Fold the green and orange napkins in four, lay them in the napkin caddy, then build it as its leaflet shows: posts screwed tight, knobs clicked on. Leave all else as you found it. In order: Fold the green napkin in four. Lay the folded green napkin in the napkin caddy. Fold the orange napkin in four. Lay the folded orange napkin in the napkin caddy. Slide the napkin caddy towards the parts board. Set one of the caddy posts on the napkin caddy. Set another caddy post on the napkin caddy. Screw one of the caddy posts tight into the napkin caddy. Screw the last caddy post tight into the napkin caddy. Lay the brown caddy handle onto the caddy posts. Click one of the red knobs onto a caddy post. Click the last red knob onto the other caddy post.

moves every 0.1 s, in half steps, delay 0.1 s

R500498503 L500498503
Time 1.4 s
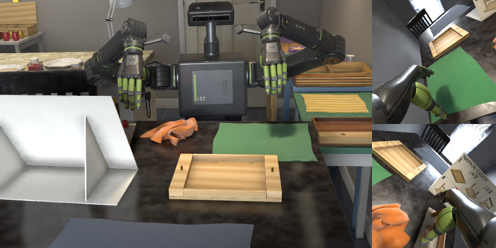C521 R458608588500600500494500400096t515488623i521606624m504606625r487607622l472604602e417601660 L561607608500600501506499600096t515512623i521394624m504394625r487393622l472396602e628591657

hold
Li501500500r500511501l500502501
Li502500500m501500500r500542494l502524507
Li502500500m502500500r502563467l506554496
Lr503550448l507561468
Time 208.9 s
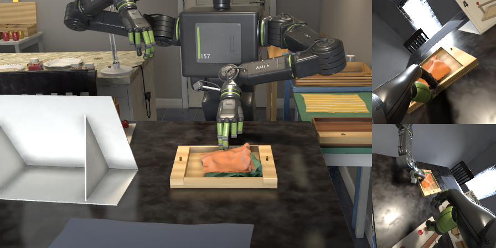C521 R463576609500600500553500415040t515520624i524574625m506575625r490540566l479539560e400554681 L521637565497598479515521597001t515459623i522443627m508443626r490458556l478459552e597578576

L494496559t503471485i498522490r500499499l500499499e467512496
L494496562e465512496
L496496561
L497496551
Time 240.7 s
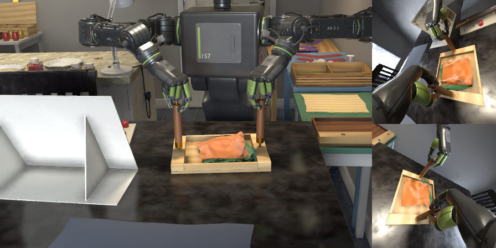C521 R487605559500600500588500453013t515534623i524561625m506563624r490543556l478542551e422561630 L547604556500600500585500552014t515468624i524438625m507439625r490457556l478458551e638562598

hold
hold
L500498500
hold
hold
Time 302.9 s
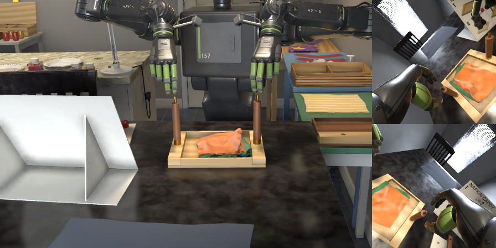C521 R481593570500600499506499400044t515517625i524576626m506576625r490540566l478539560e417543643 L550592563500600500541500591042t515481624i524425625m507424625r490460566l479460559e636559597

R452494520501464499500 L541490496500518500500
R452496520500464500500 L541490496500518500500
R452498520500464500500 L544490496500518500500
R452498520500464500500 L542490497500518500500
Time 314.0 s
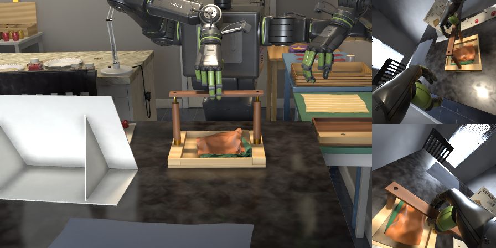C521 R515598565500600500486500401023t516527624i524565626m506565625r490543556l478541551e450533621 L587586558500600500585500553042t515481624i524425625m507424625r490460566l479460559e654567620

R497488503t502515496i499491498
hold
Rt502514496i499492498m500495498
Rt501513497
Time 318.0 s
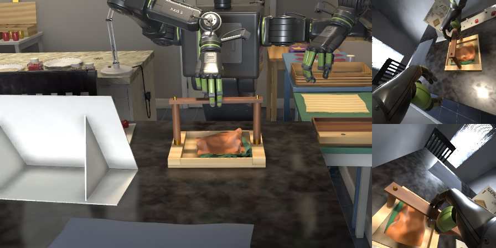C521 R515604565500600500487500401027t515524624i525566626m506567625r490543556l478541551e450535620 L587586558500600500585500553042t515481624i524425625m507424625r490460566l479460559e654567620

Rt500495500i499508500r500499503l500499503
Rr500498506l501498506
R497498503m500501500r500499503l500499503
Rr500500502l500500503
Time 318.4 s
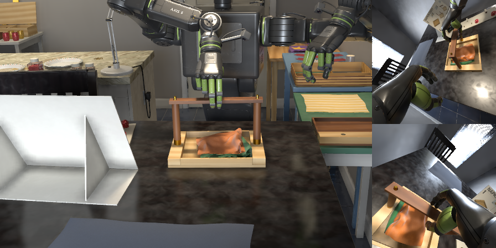C521 R515604565500600500488500401043t515518624i524576626m506576625r490541561l478540556e450535620 L587586558500600500585500553042t515481624i524425625m507424625r490460566l479460559e654567620

Rr500500502l500500502
hold
Rr500500502
Rr500500502l501500501
hold
R497494503
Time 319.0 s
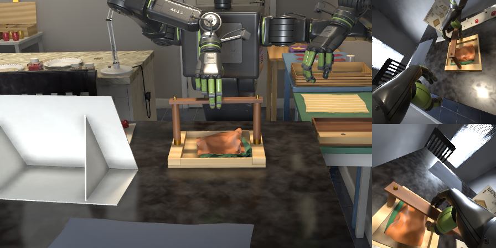C521 R515604565500600500488500401043t515518624i524576626m506576625r490541565l479540559e450535620 L587586558500600500585500553042t515481624i524425625m507424625r490460566l479460559e654567620

R497472503r500499501l500499501
R497448503 L497494503
R490430507500496500500 L496490507
R477426514500492500500 L491490511
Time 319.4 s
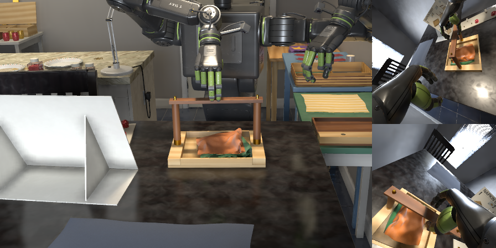C521 R515595565500600500489500401043t515518624i524576626m506576625r490540566l478539560e449531623 L586586558500600500585500553042t515481624i524425625m507424625r490460566l479460559e654567620

R452446528500484500500e445484541 L483490520500502500500
R431470538500476500500e419498552 L474490528500504500500
R415484545500472500500e404516559 L469490531500506500500
R409490548500470500500e401528568 L469492534
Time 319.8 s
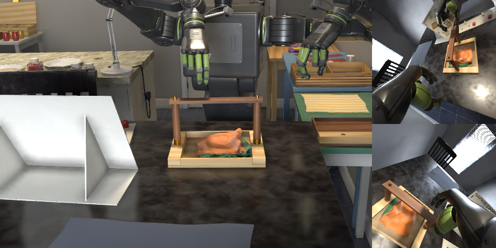C521 R504587571500600500502500400043t515518624i524576626m506576625r490540566l478539560e438529631 L583584562500600500586500551042t515481624i524425625m507424625r490460566l479460559e654567619

R409492548500468500500e405534575 L469492534500504500500
R412494548500468500500e414540580 L472492534500504500500
R412498548500468500500e423546582 L469492537500506500500
R411504546501468501500 L463494539500506500500
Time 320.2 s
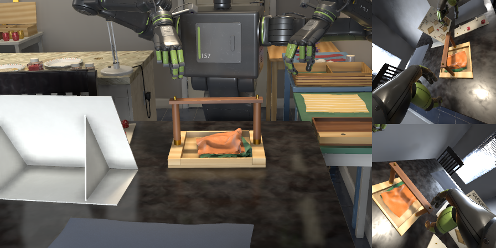C521 R484586581500600499525499403043t515518624i524576626m506576625r490540566l478539560e417537647 L577583569500600500588500548042t515481624i524425625m507424625r490460566l479460559e654566619

R414516544501468501500 L452492545500506500500
R416532541500466500500 L442492549500506500500
R419542538500466500500 L433494555500508500500e480478472
R419548535501466501500 L431494558501508501500
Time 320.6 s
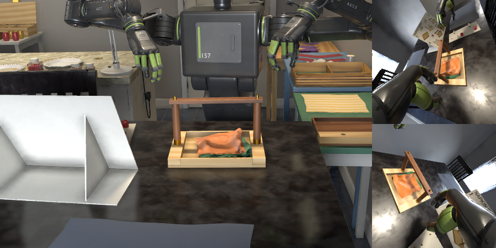C521 R464592591500600500551499414043t515518624i524576626m506576625r490540566l478539560e402553669 L564582580500600500590500543042t515481624i524425625m507424625r490460566l479460559e651563614

R421550537501466501500 L429494559501508501500
R425552535500466500500 L431496558500508500500
R433560530499470501500 L431496555500508500500
R445568524499474501500 L432498554501506501500
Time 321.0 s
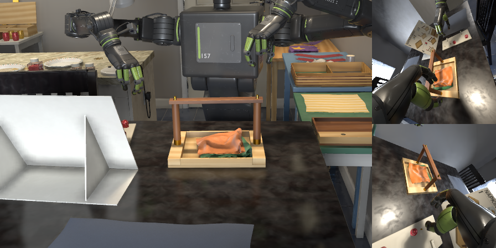C521 R448605598500600500570499428043t515518624i524576626m506576625r490540566l478539560e399563681 L549582592501600500593500538042t515481624i524425625m507424625r490460566l479460559e643557604

R462580515500480500500e499518518 L433500552501506501500
R475586508501486501500 L438502548499506501500
R484576504500492503500 L448504541499504501500e451466467
R492562503499494501500 L462502532501502501500
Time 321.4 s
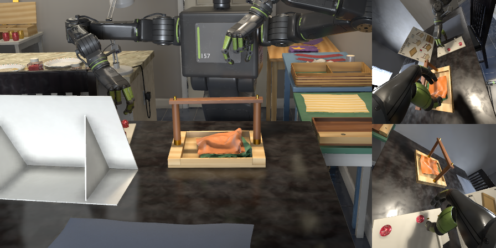C521 R441622600500600500577500437043t515518624i524576626m506576625r490540566l478539560e398567684 L535583602500600499594500534042t515481624i524425625m507424625r490460566l479460559e631550595

R497532503 L482500518501502501500
hold
R501496501500500500500 L503498503
L504498501
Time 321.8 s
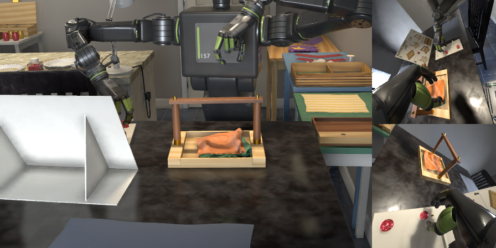C521 R440627600500600500578500438043t515518624i524576626m506576625r490540566l478539560e398569684 L532583604500600500594500534042t515481624i524425625m507424625r490460566l479460559e628549593

R503498500
hold
hold
hold
R504496501 L504498501
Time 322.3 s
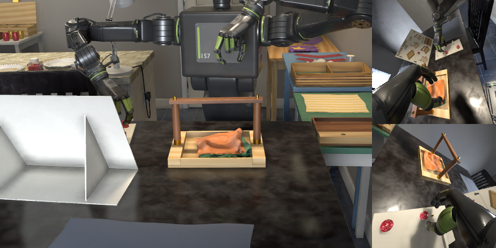C521 R440627600500600500578500438043t515518624i524576626m506576625r490540566l478539560e398569683 L532583604500600500594500534042t515481624i524425625m507424625r490460566l479460559e628549593

hold
hold
hold
R504522501
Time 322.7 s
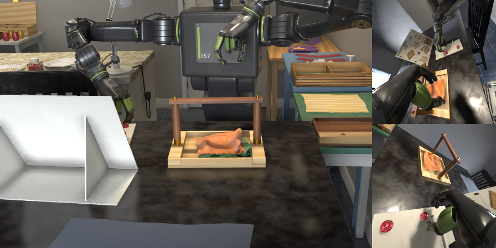C521 R441627600500600500578500438043t515518624i524576626m506576625r490540566l478539560e398568683 L532583604500600500594500534042t515481624i524425625m507424625r490460566l479460559e629549593

R506542503
R504542504
R503530503
R503524503
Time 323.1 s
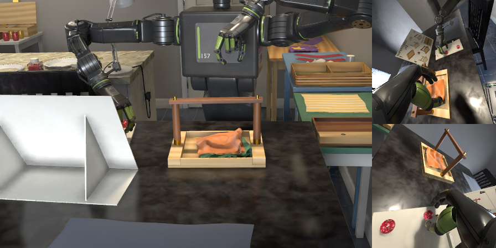C521 R441635600500600500578500438043t515518624i524576626m506576625r490540566l478539560e398570682 L532583604500600500594500534042t515481624i524425625m507424625r490460566l479460559e629549593

R503520503
R501510501
R501502501
hold
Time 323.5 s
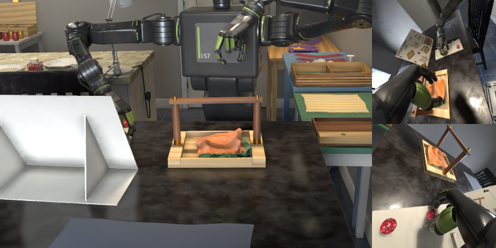C521 R441638600500600500578500438043t515518624i524576626m506576625r490540566l478539560e398571682 L532583604500600500594500534042t515481624i524425625m507424625r490460566l479460559e629549593

hold
Rt500512500i500487500m500488500
R501498501
Rt500511500i500487500m500488500
Rt500503500m500495500
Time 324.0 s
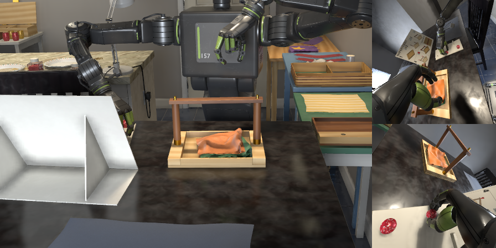C521 R441638600500600500578500438020t515528624i524563626m506565625r490540566l478539560e398571682 L532583604500600500594500534042t515481624i524425625m507424625r490460566l479460559e629549593

Rt500503499i499497499m500498499
Rt501517495i498492497m500493497r500500498l501501498
Rt503529489i498488495m499487494r500500497
Rt502523491i498490496m499489495r500500497l501501497
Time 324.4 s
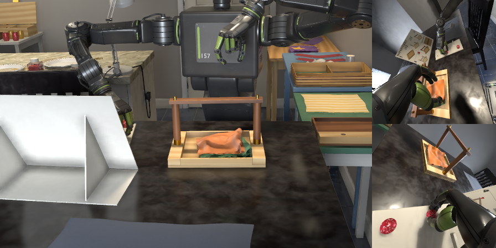C521 R441638600500600500578500438016t515531624i524560625m506564625r490540564l479539558e398571682 L532583604500600500594500534042t515481624i524425625m507424625r490460566l479460559e629549593

Rt502522492i498489496m499487495r500500497
Rt502521493r500500497l501500498
Rr500500497l500500498
Rm500488495r500500497l500500498
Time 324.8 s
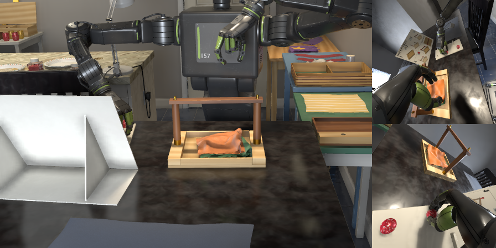C521 R441638600500600500578500438016t515531624i523560625m505563625r490540561l479540556e398571682 L532583604500600500594500534042t515481624i524425625m507424625r490460566l479460559e629549593

Rt501520493i499490497l500500498
R501484501t501519494i499491497m500489496r500501497l500501498 L491500506
R501460501t501518494m500490496l500501498 L472502511
R496436501i498492497l500501498 L448506515
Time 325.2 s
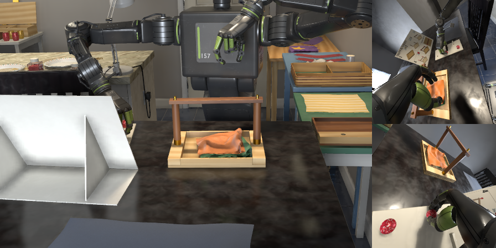C521 R441635600500600500578500438016t515531624i524559625m506563625r490541557l478541553e398571682 L530583605500600500594500534042t515481624i524425625m507424625r490460566l479460559e625547592

R482422501t500517495r500501499 L428508521
R465418501i499493498l500501499 L414512527
R450424501t501518494i499492497r499501499 L408514529e388466473
R442428501t501517495i499493498r499501499 L405514529
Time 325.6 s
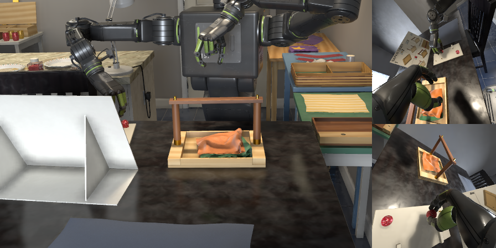C521 R436620600500600500578500438016t515530624i524559625m506563625r490542557l478541551e398569685 L514585609500600500594500534042t515481624i524425625m507424625r490460566l479460559e610543585

R441432500t501519494i498492498r500502499e501484504 L407514528
R446438500t501521493i498491497m500488495e501480499 L407518528499500501500
R456446498t502523492i498490496m500487494r500501500e501484493 L411522527
R465456498t501519494i499492497m500489495e500494492 L412528525
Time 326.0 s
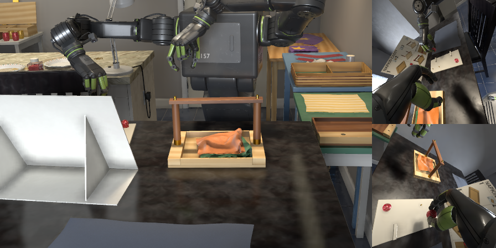C521 R422605600501600500578499438016t515530624i524559625m506563625r490543556l478542551e398565686 L491590615501600500594500534042t515481624i524425625m507424625r490460566l479460559e579538583

R473466499t501515495i499495498m500491496e500496492 L412534525
R477474500 L414538524
R480474500 L414540524
R482474499t501516495i499494498 L414540524
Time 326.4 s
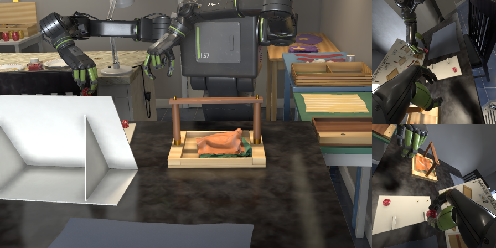C521 R416599599501600500578499438016t515530624i524559625m506563625r490543556l478542551e399564685 L471598620501600500594499534042t515481624i524425625m507424625r490460566l479460559e558541585

R482476499t501517495i499493498m499489496 L415540525499500501500e412522531
R483476500t501518494m499489495 L419544524e418542528
R484476501 L424550520e424568522
R489480500 L436562515e433596515
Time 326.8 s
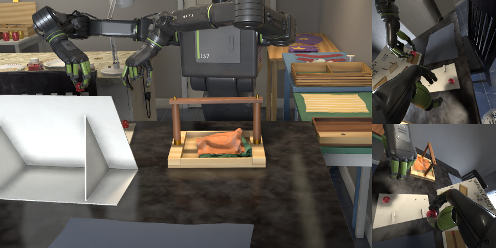C521 R411595599501600500578499438016t515530624i524559625m505563625r490543556l478542551e399563683 L453608625501600500594499534042t515481624i524425625m507424625r490460566l479460559e540550591

R493482499 L450576510e449616511
R496484501 L465578507e466610511
R499488501e501496499 L476568504499500501500e477588517
R500490503 L486544503e484562513
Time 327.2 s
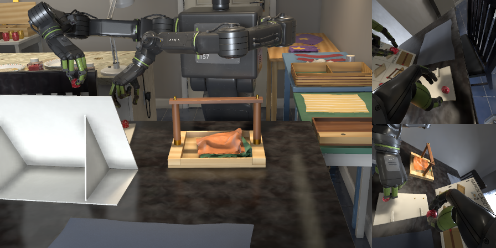C521 R409592599501600500578499438016t515530624i524559625m505563625r490543556l478542551e399562682 L443624627501600500594499534042t515481624i524425625m507424625r490460566l479460559e532572593

L496518501
hold
L503498500
hold
L503512500e500522503
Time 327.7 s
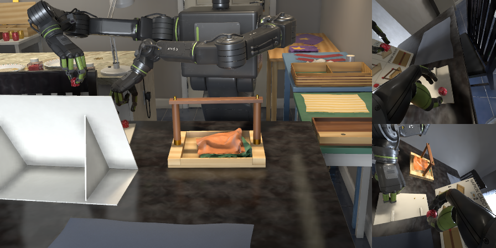C521 R409592599501600500578499438016t515530624i524559625m505563625r490543556l478542551e399561682 L442627627500600500594500534042t515481624i524425625m507424625r490460566l479460559e531575594

L503538500e504554504
L504550499e501570510
L503546500e500558511
L504528501e500534508
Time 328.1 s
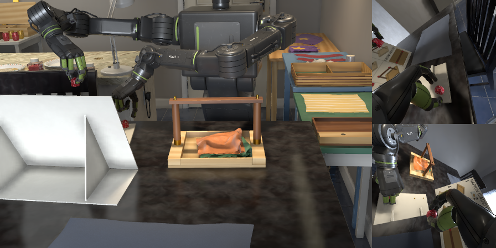C521 R409592599501600500578499438016t515530624i524559625m505563625r490543556l478542551e399561682 L442634626500600500594500534042t515481624i524425625m507424625r490460566l479460559e532585595

L503510503e497512506
hold
hold
hold
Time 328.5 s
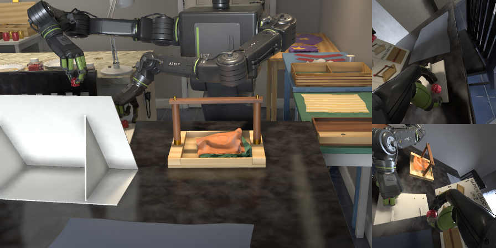C521 R409592599501600500578499438016t515530624i524559625m505563625r490543556l478542551e399561682 L442638626500600500594500534042t515481624i524425625m507424625r490460566l479460559e532589596

Lt500488500i500512500m500511500
Lt500487500
Lt500488500i500513500m500512500
Lt500496499i499503499m500502499
Lt501486496i499506498m499506498r500500498l500500499
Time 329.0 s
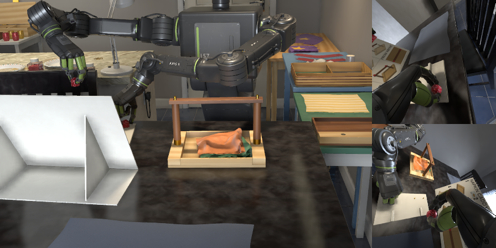C521 R409592599501600500578499438016t515530624i524559625m505563625r490543556l478542551e399561682 L442638626500600500594500534020t515471625i524437626m507435626r490460566l479460559e532589596

Lt503474490i498511496m499511495r500500497l500500497
Lt504469486i498515494m499515493
Lr500500497l501500498
Lt503471487i497517494m499517493r500500497l501499498
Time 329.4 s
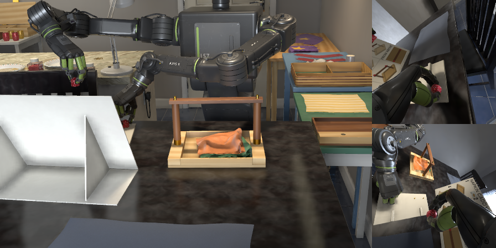C521 R409592599501600500578499438016t515530624i524559625m505563625r490543556l478542551e399561682 L442638626500600500594500534016t515467623i524437625m506435625r490460563l479460557e532589596

Lt502478492i497513496m500513495l501499498
Lt502480493i498512496m500512495r500500497l500500498
Ll500500498
Li498511497r500499497l500500498
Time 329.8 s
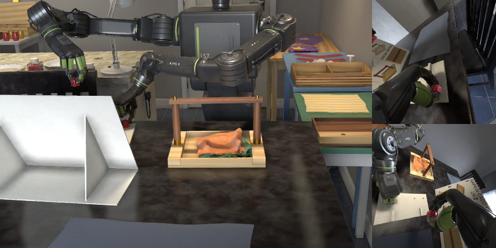C521 R409592599501600500578499438016t515530624i524559625m505563625r490543556l478542551e399561682 L442638626500600500594500534016t515468624i524437625m506436625r490460560l479460554e532589596

L504484501
L504458501m500511496l500499498
R507496501 L507430499
R511494500 L518412496t502480493i498511496r499499499e504438484
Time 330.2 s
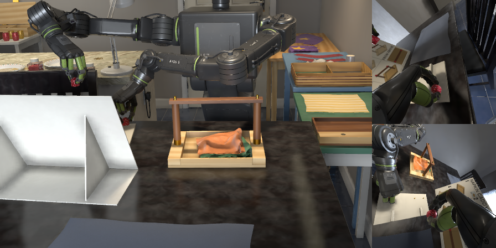C521 R409592599501600500578499438016t515530624i524559625m505563625r490543556l478542551e399561682 L442632626500600500594500534016t515468624i524437625m506436625r490459557l479459552e532585595

R514490497 L533402490500498500500e517404475
R521488496e501494499 L544402485500496500500t502479492r500499499e528382475
R527486493e500498492 L554406480500496500500t502476491i498513496m500513495r500498499e541376479
R530488493 L559416478501496499500t502473489i498514495m499514494e551392483
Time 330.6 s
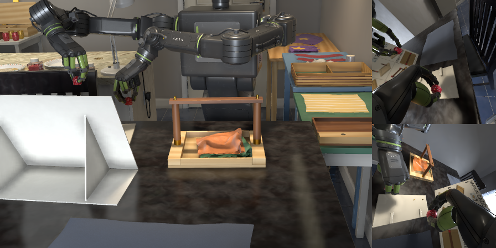C521 R412590598501600499578499438016t515530624i524559625m505563625r490543556l478542551e399560682 L448614624500600500594501535016t515468624i524438625m506436625r490458556l478459551e536568590

R534486489 L565422472501496499500t503471488i498515495m499515493e561406485
R541490485 L571438466501496499500e569440479
R550490479 L579450458500494500500t503472488e576476472
R555490476 L588464452500494500500
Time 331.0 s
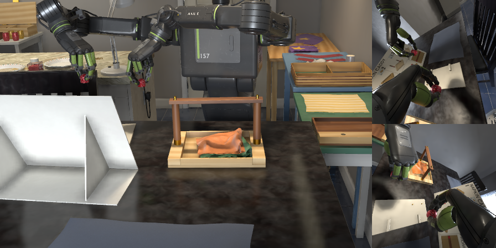C521 R420588595500600500579499438016t515530624i524559625m505563625r490543556l478542551e399559678 L464597617500600500592500538015t515468624i525439625m506436625r490457556l478459551e554548584

R558490476 L591468449501494499500t503474489i497512495
R558490476 L591470449501494499500
R559490478 L591470449t503475490m500514494
R559490478e509482469 L591470449500496500500
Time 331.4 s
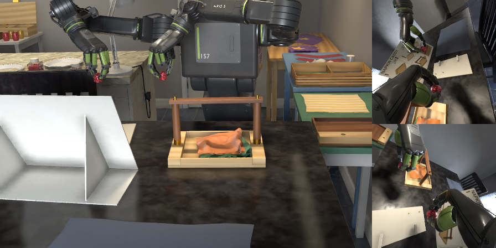C521 R432586589500600500578500438016t515530624i524559625m505563625r490543556l478542551e401557671 L483590606500600500591500542015t515468624i524438625m506436625r490457556l478459551e576548579

R558492476 L591472449500494500500
R561492476 L591476447501494499500
R567496473 L588484444500494497500
R572498470 L586490439t502477491i498511496m500513494e595518516
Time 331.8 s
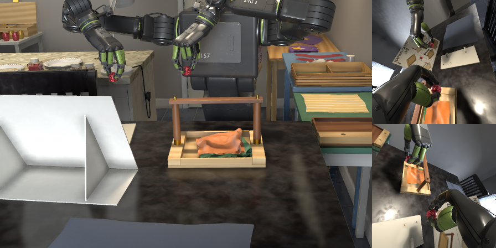C521 R445585583500600500578500438016t515530624i524559625m505563625r490543556l478542551e403553664 L502585594499600500589500546016t515468624i524438625m506436625r490457556l478459551e598550579

R578502471e521480453 L586498437500496500500t501483494i498509497m500510496l500499500e595522521
R582506469 L585504435500494500500
R585506469 L584508434t501482494
R586508468 L584510431500496500500
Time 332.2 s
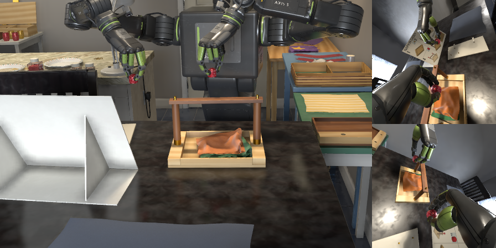C521 R461586576500600500578500438016t515530624i524559625m505563625r490543556l478542551e408550653 L520586580500600500587500549016t515469624i524438625m506436625r490457556l478458551e618557585

R586508468e538480442 L582510432500496500500t502480493m500511495
R585508469 L582510432499496499500t502479493i498510497
R575506473i498493497m500488494 L575510439499496499500t503477492m500512495
R562506478t501517495i498493498 L561508451499496499500
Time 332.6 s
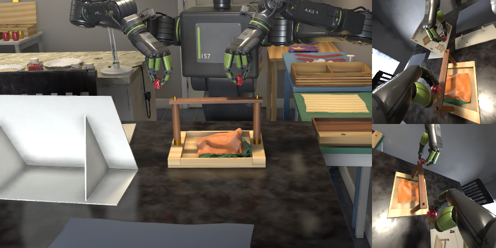C521 R477588569500600500578500438016t515530624i524559625m505563625r490543556l478542551e415547644 L536588567500600500586500551016t514469624i524438625m506436625r490457556l478458551e629562590

R542504486 L540504469i498511496
Rt502519494 L516500487t502478492
hold
R496496504 Lt502480493i498510497m500511495
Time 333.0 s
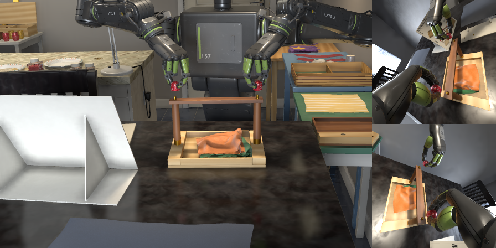C521 R487589565500600500578500438016t515530624i524559625m506563625r490543556l478542551e420546637 L545589559500600500585500552016t515468624i524438625m506436625r490457556l478458551e634564594

Rt501518495i499494498m500489496
hold
hold
R497498503t501517495m500490495 L499496504
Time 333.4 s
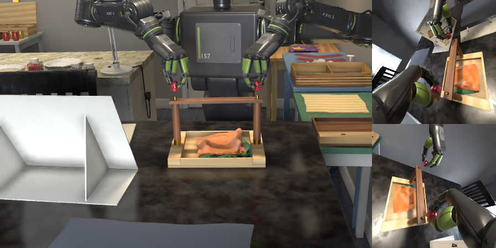C521 R487589565500600500578500438016t515530624i524559625m506563625r490543556l478542551e420546637 L545589559500600500585500552016t515468624i524438625m507436625r490457556l478458551e634564594

Rt500516495i499495498
Rt500515495
Rt500514495m500491496
Rt501515495
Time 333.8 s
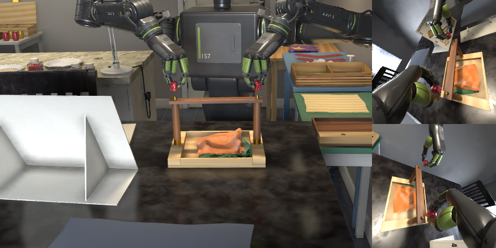C521 R487589565500600500578500438016t515530624i524559625m506563625r490543556l478542551e420546637 L545589559500600500585500552016t515468624i524438625m507436625r490457556l478458551e634564594

Rt501517495m499490496
R500502508t501519494i499494498m499489495 L501502510
R500506514t501520494 L504506518
R499512518i498493498m500488495 L506508523
